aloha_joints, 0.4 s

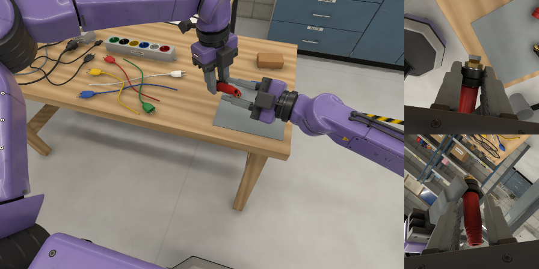R joints 82 42 89 105 -17 -14 -124, 531 67 197, 25 96 -13, -65 7 -76, 32. L joints 125 26 58 84 101 91 70, 550 103 188, 0 -12 -99, 79 -61 8, 27. Torso joints 674. Camera 120 20 577, 56 16 -81, 28 -96 0
[2.186, 0.456, 1.019, 1.460, 1.765, 1.583, 1.222, 0.29, 1.439, 0.731, 1.549, 1.833, -0.288, -0.243, -2.172, 0.34, 0.674]

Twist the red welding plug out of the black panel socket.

[2.186, 0.455, 1.019, 1.459, 1.765, 1.584, 1.221, 0.00, 1.238, 0.758, 1.679, 2.006, -0.262, 0.181, -2.103, 0.34, 0.674]
